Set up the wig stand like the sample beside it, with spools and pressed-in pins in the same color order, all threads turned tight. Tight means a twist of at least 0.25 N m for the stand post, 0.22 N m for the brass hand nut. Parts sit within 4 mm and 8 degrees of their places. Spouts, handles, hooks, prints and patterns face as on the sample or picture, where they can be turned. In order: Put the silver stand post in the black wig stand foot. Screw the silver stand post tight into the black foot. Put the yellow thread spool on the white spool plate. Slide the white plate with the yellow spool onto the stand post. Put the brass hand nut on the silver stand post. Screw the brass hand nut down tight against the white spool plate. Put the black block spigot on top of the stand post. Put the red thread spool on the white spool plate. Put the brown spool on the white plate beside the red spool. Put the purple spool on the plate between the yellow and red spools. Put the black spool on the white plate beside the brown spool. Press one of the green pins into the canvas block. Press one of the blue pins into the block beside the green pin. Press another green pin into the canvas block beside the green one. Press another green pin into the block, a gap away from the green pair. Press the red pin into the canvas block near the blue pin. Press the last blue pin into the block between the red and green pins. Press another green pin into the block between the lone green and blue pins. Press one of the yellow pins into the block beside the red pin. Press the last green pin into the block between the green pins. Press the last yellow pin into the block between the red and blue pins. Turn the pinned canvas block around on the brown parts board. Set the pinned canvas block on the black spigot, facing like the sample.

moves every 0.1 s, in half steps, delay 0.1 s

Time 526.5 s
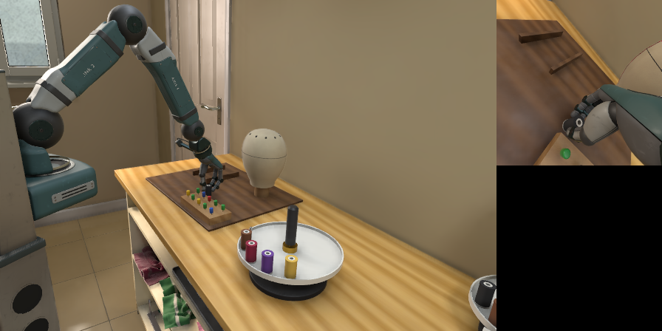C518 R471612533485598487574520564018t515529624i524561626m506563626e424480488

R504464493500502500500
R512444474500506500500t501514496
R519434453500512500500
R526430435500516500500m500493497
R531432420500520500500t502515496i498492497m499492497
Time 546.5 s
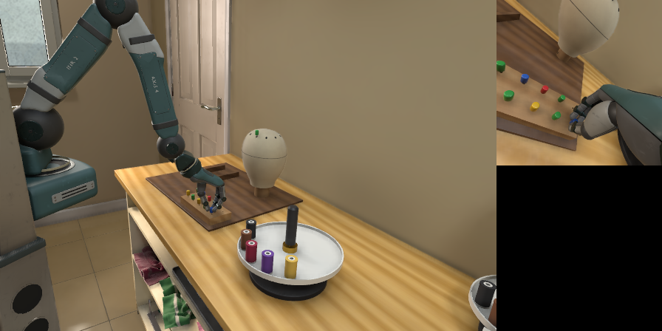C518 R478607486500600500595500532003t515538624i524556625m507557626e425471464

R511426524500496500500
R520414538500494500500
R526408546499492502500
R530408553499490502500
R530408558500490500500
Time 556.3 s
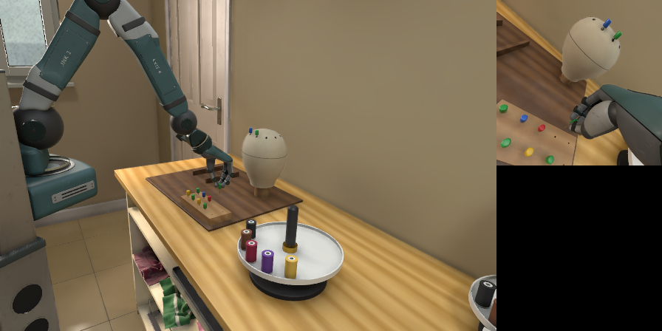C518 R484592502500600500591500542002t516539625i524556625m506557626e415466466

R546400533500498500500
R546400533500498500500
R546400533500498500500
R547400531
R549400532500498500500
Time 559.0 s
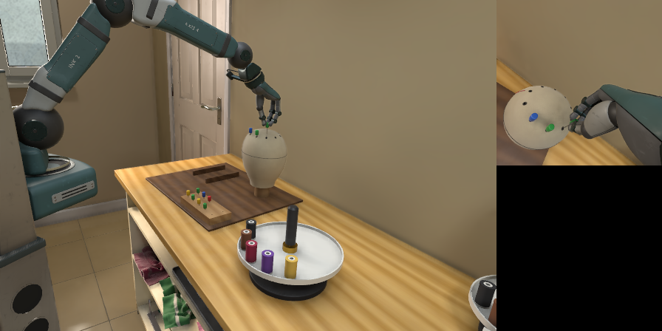C518 R521548526500600500589500546002t516539625i524556625m506556625e422471471

R499514502
R500512500
R500508500
hold
hold
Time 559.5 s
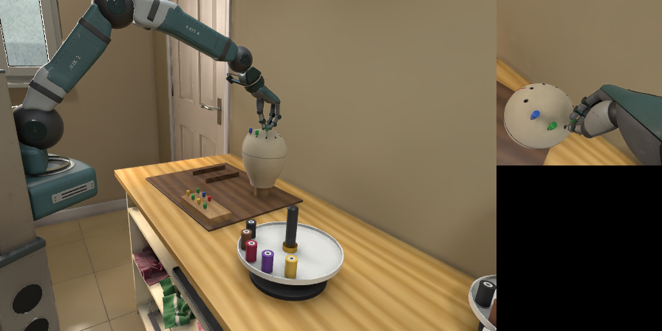C518 R521551526500600500589500546003t516538625i524556625m506556625e422471471

hold
R500512500
R500524500
R499528502
R499524502
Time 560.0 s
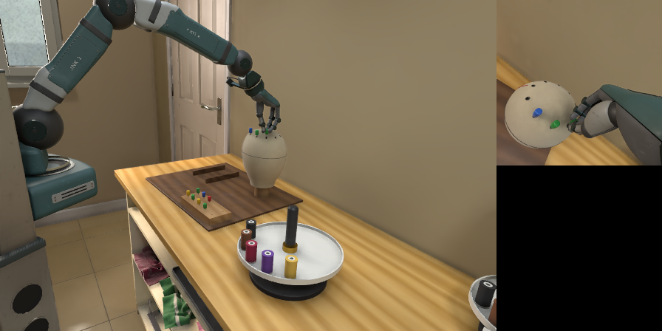C518 R521555526500600500589500546003t516538625i524556625m506556625e423472472

R500514500
R500512500t499512496i499496499
Rt499514495m500491496
Rt499515494i499495498
Rt499516494m500490495
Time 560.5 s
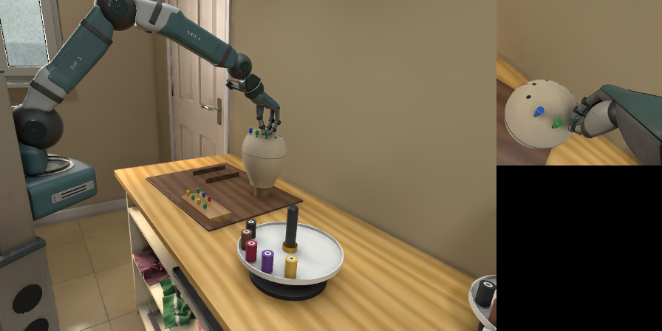C518 R521556527500600500589500546002t516538625i524555625m506556625e424472472

R499514502m499490495
R499518502
hold
hold
R499514502t500512496i499497499m500493497
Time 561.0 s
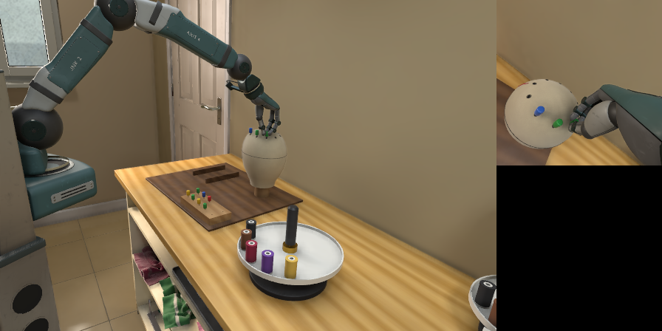C518 R521556527501600500589499546002t515538625i524555625m506556625e424473472

Rt500504499i500499500m500497499
R499512502t500499500i500501500m500501500
R500508500t500497500i500503500m500503500
R499490497t500495500i500505500m500505500
R494470492t500489499i501512500m500512500
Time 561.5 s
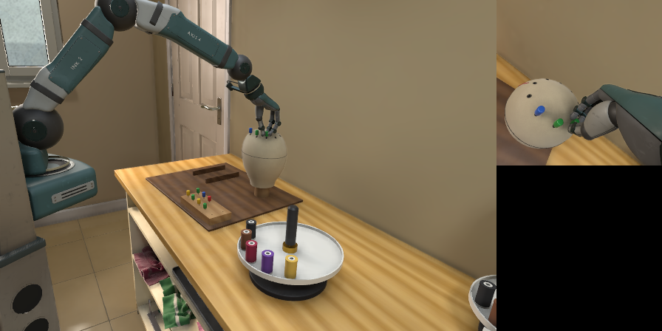C518 R521557527500600500589500546006t515536625i524557625m506557625e424473472

R475466471500502500500t500491499i500513500m500511500
R453482448500504500500t500495499i499506500m500505500
R432494437500506500500t500499500i499500501
R420504435
R416524440
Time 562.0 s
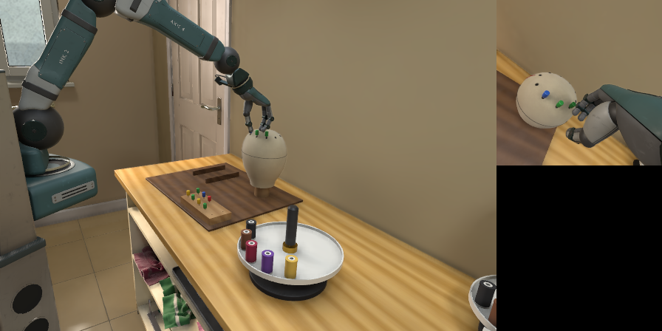C518 R510552516500600500590500543025t515527624i524567625m506567625e414466466

R420544448499502502500
R428564455499502502500
R435576461499502502500
R440584465
R444586466500502500500
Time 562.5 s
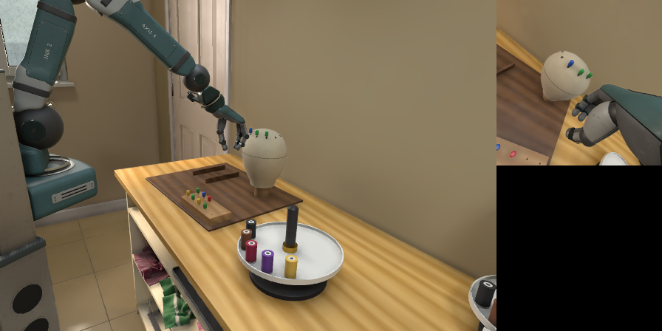C518 R491566504500600500591500542024t515527624i524566626m506566625e403460460

R445586466
R445586468
R446586471499502502500
R450584472
R457574476
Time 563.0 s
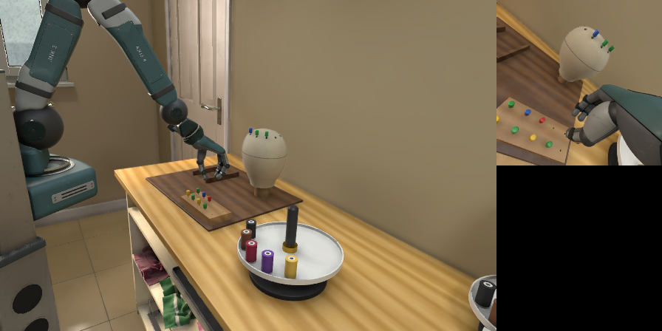C518 R477588496500600500591500540024t515527624i524566626m506566625e407461461

R468564482
R481552488
R492540493
R498522499
R500506500
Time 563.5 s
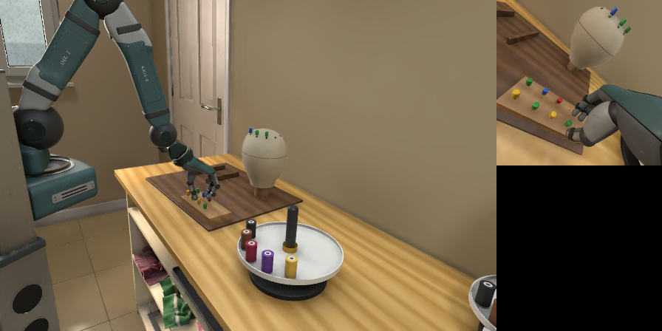C518 R471602493500600499592501540024t515527624i524566626m506566625e417467465

hold
hold
hold
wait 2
R507512504t500505500i500494500m500496501
R513524506
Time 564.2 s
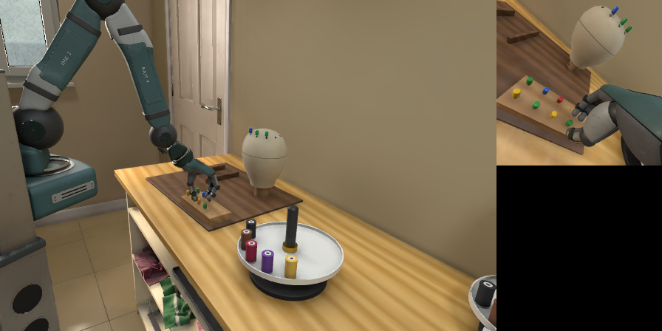C518 R471603493500600500592500540023t515527624i524566626m506566625e418467466

R511530505t500505500i500493499m500496500
R504528501t500505500i500493500m500494500
Rt500504500i500494500m500494500
R500506500t500504500i500495500
Rt500505500i500494500m500494500
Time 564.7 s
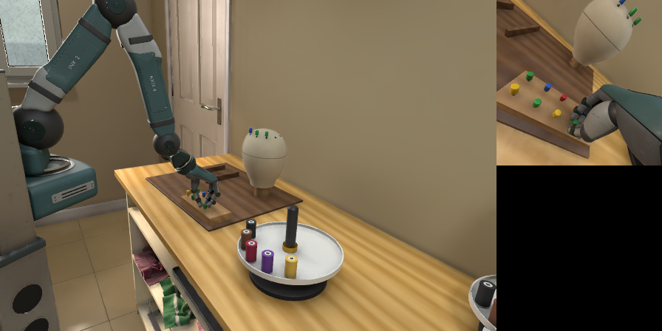C518 R472608494500600500592500540007t515535625i524555626m506558626e424472468

Rt500501499i500498499m500499499
Rt500506498i499496498m500497498
Rt501511496i498495497m500495497
Rt501515495i498494498m500493497
hold
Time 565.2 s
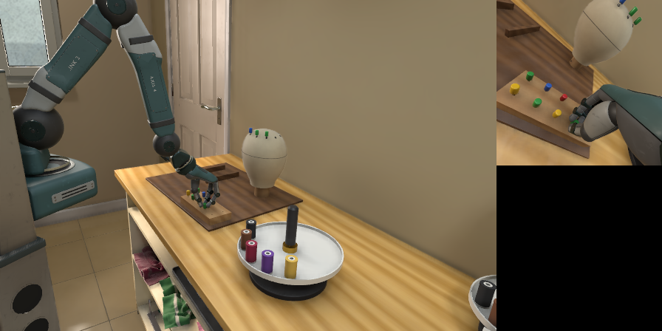C518 R472609494500600500592500540003t515537624i524552625m506557625e424472469

R500496500i498494498
R500482500i498493497m499492496
R502462501
R508438502
R515420507
